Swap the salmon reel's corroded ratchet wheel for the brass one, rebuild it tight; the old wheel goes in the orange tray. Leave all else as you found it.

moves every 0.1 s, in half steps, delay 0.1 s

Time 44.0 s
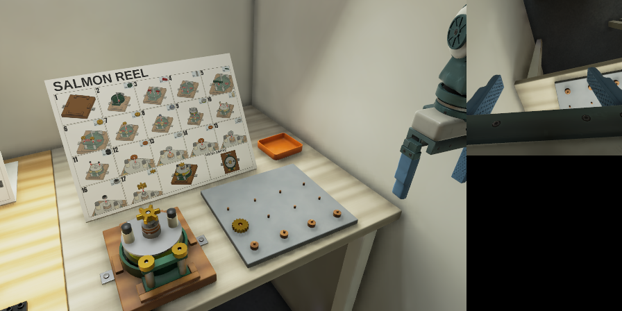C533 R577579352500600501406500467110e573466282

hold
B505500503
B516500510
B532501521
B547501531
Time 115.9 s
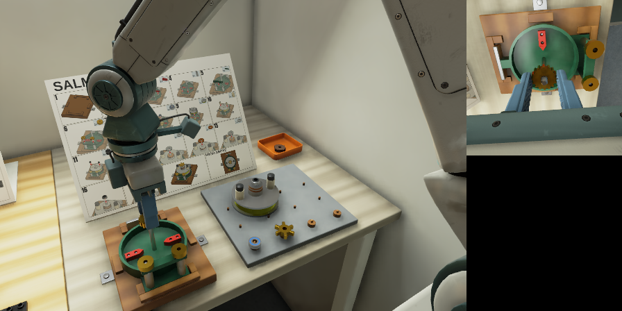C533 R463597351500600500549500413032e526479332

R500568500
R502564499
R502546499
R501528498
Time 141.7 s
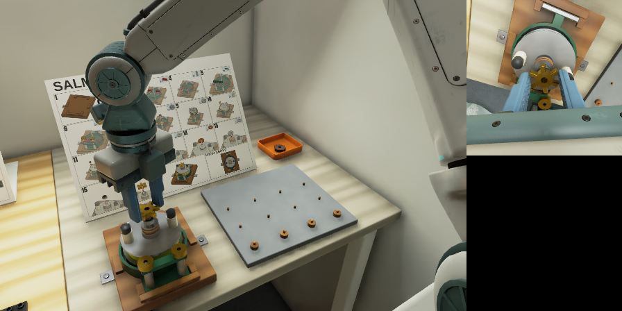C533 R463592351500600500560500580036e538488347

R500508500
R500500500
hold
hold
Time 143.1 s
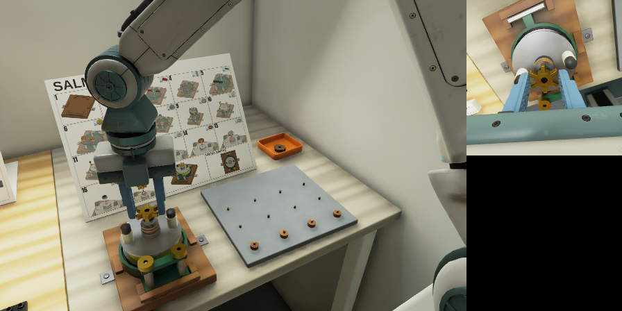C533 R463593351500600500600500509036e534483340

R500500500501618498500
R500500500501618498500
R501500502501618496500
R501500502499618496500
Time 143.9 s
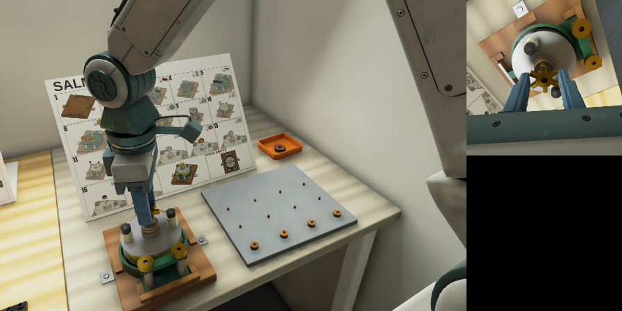C533 R463593351500600500510500400036e524476325

R502502501499618498500e483496478
R502502501501618498500
R502502501501618498500
R502502501501618498500
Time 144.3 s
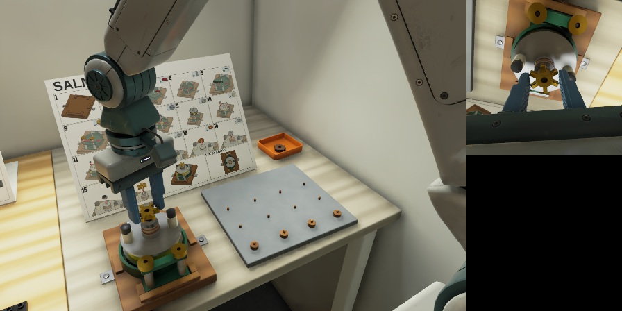C533 R463593351500600500425500434036e520475320

R502502501501618498500
R502502501501620498500
R502502501501620498500
R502502501501618498500
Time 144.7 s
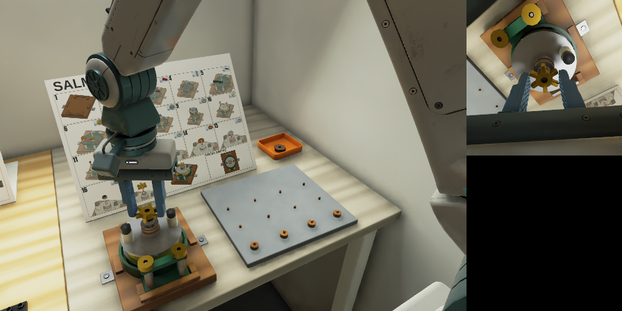C533 R463593351499600500401499512036e516474314

R502502501501618496500
R502502501501618496500
R502502501501618498500
R502502501499618498500
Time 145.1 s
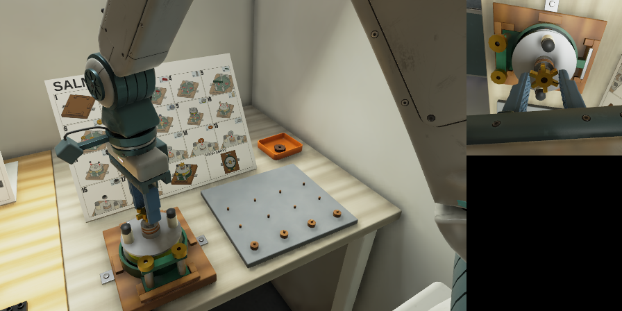C533 R463593351500600500442500581036e512474309

R502502501499618498500e482504481
R502502501501618498500
R501502502501616498500
R501502502501596498500
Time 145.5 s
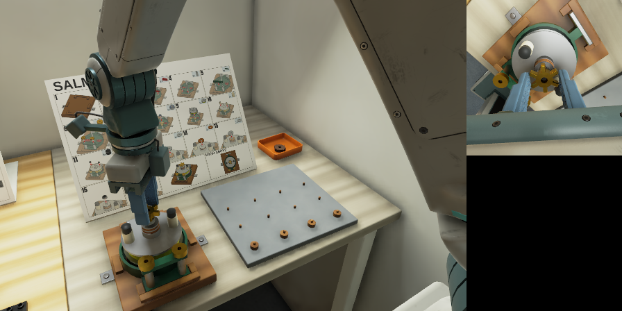C533 R463593351500600500521500598036e508475304

R501502502501570498500
R501500502499538498500
R501502502500514500516
hold
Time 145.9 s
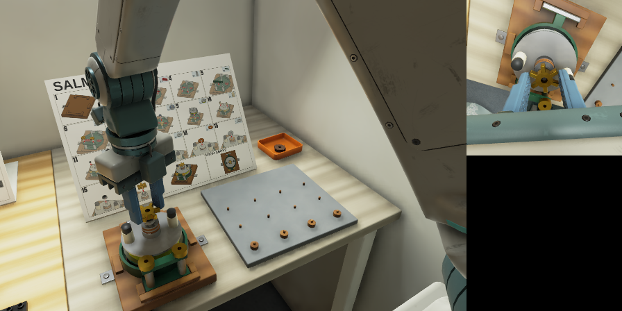C533 R463593351500600499560501580037e505476300

hold
hold
R499500498499496498500
R500500500500476500500
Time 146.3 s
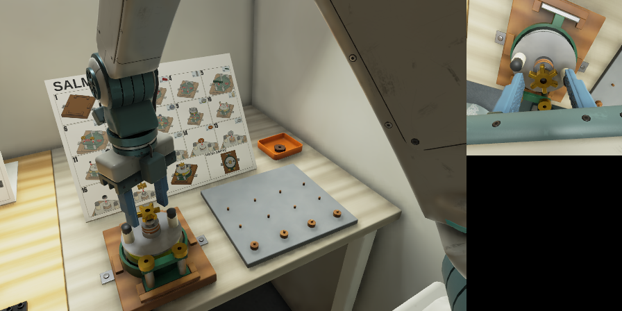C533 R463593351500600500560500580052e505476301

R500500500500452500500
R502500499500420500500
R500498500500396500500
R500498500498384501500
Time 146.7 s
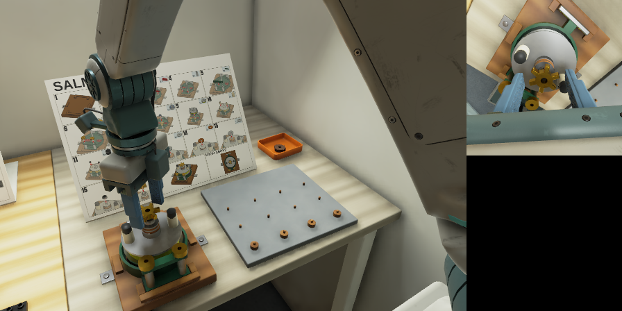C533 R463593351500600500523500597052e506476302

R500500500498382501500
R500500500498382501500
R500500500498382501500
R500500500498382501500
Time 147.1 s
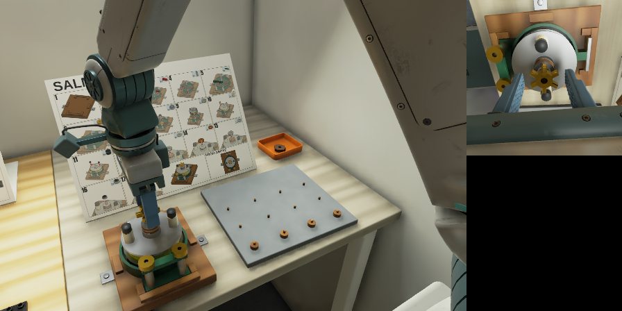C533 R463593351500600500443500582052e510475308

R502500499498380501500
R502500499499380502500
R500500500499382502500
R500500500500382500500
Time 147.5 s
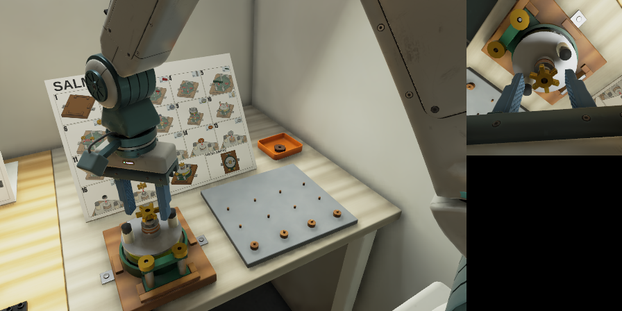C533 R463593351500600500401500512052e515474313

R500500500500382500500
R500500500498382501500
R500500500498382501500
R500500500498382501500
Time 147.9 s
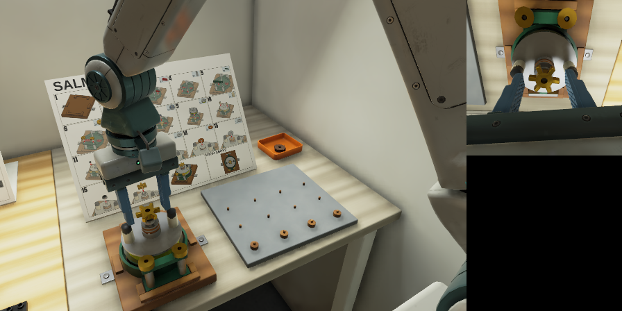C533 R463593351500600500424500435052e518475318

R499500498500382500500
R500500500500382500500
R500500500498382501500
R500500500498382501500
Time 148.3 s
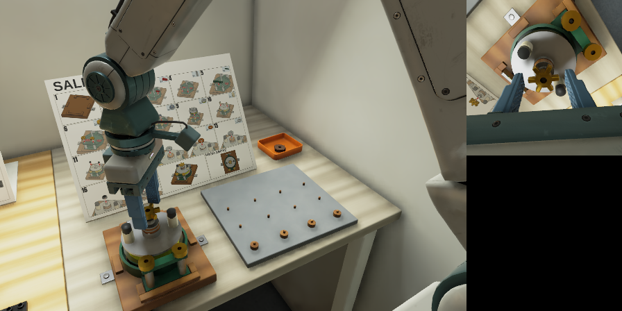C533 R463593351501600500498500400052e522476323

R500500500499382502500
R500500500499380502500
R500500500500382500500
R500500500500382500500
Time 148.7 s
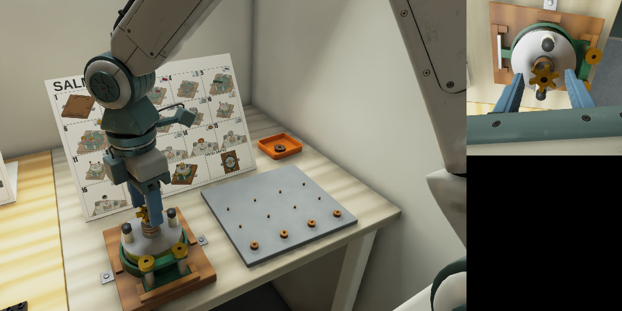C533 R463593351500600500565500424052e527478330

R500498500501382502500
R502500499499382502500
R502500499498382501500e528526544
R500500500498382501500
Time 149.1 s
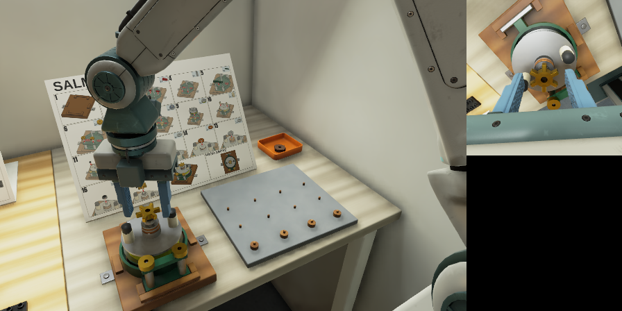C533 R463593351500600500600500508052e531481337

R498500501500386500500
R500500500501404502500
R500500500500430500500
R500500500500462500500
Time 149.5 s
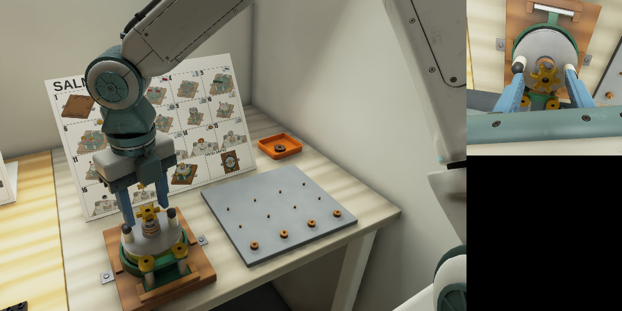C533 R463593351500600500569500573052e536486345

R500500500500486500500
hold
hold
R500500500500500500474
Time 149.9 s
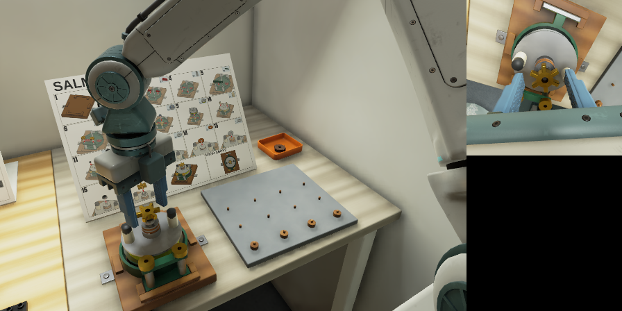C533 R463593351500600500560500580052e537488346

hold
hold
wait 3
R500500500500524500500
R500500500500552500500
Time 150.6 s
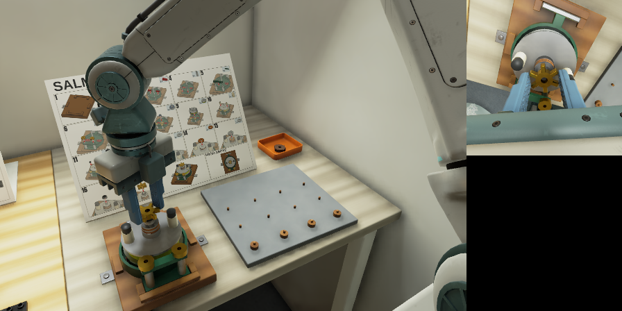C533 R463593351500600500560500580036e537488346

R500500500500582500500
R500500500500604500500
R500500500500616500500
R500500500500618500500
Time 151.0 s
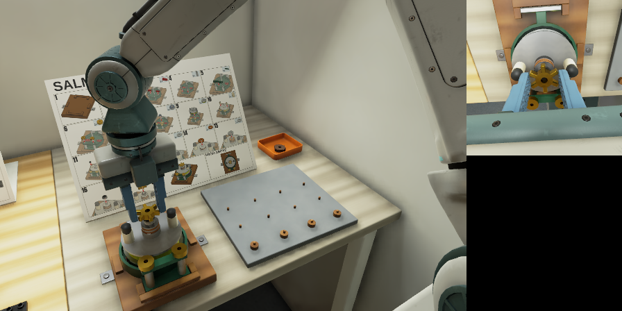C533 R463593351500600500592500540036e534484341

R500500500501618498500
R500500500501618498500
R500500500501618498500
R500500500499618498500
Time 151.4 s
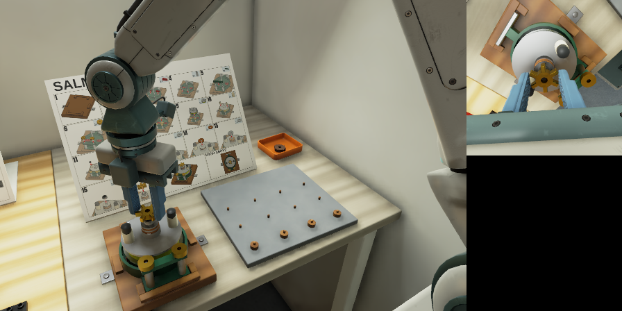C533 R463593351500600500591500459036e529479333

R500500500499620498500
R500500500501620498500
R502500499501618498500
R502500499499618498500
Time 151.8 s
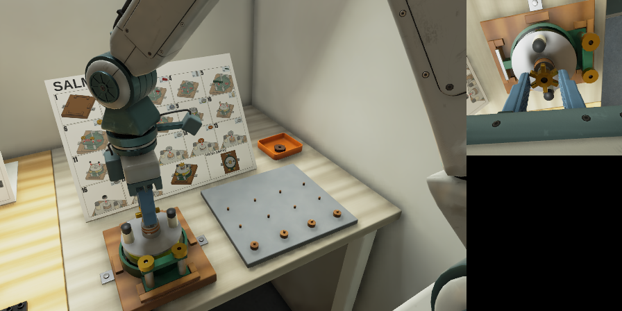C533 R463593351499600500530500404036e524477326

R502500499499618498500e481496479
R502500499499618498500
R502500499499618498500
R502500499499618498500
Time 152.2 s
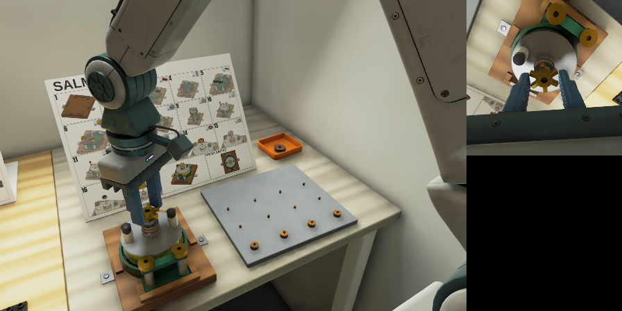C533 R463593351499600500459500409036e521475321

R502500499499618498500
R502500499499620498500
R502500499499620498500
R502500499499618498500
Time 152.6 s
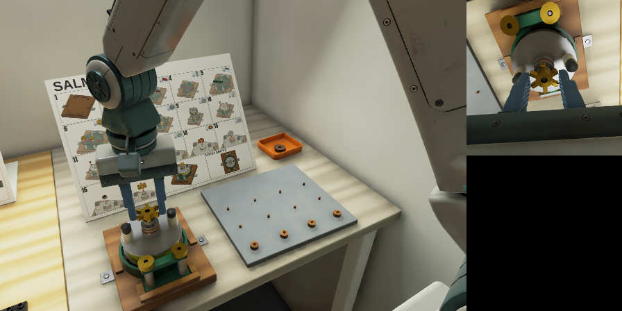C533 R463593351499600500402499480036e516474315

R502500499499618498500
R502500499499618498500
R502500499499618498500
R502500499499618498500
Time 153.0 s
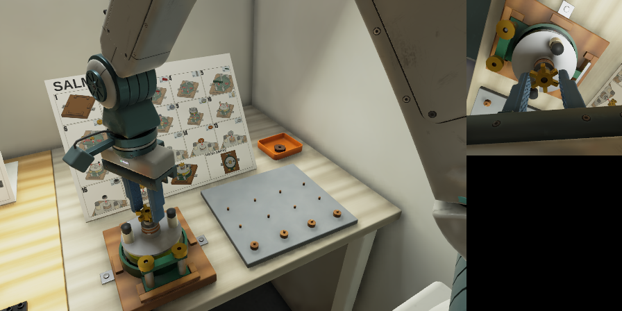C533 R463593351499600500420499560036e512474309

R502500499499618498500
R502500501499618498500
R501500502499620498500
R501500502499616498500e479506479
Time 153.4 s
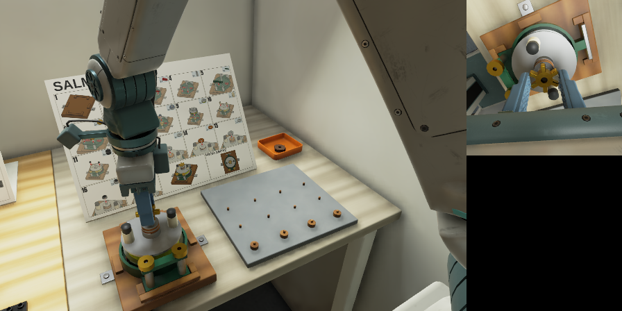C533 R463593351499600500490500599036e508475304

R500500500499596498500
R501500502499570498500
R501500502499538498500
R501500502500514500516
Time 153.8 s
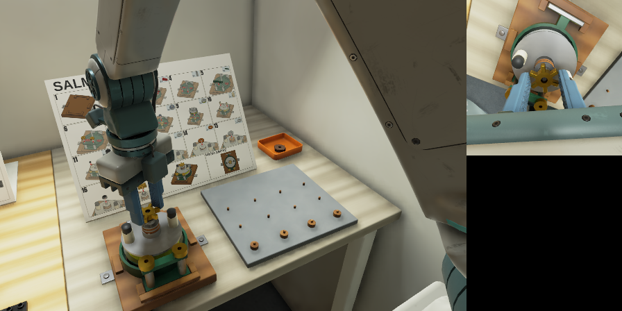C533 R463593351500600500551500586036e504476300

hold
hold
hold
R499500498499496498500
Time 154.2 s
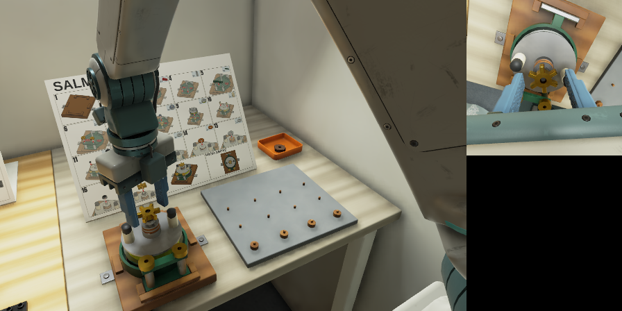C533 R463593351499600500560500580052e504476300

R500500500499476498500
R500500500500450500500
R502500499500420500500
R501500498498396501500
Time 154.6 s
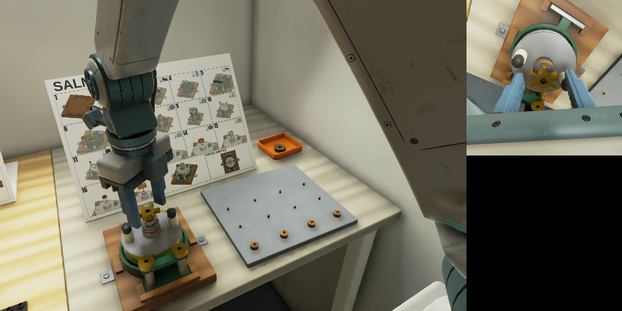C533 R463593351500600500540500592052e505476301

R500500500498384501500
R501500502499382502500
R500500500499382502500
R499500498498382501500
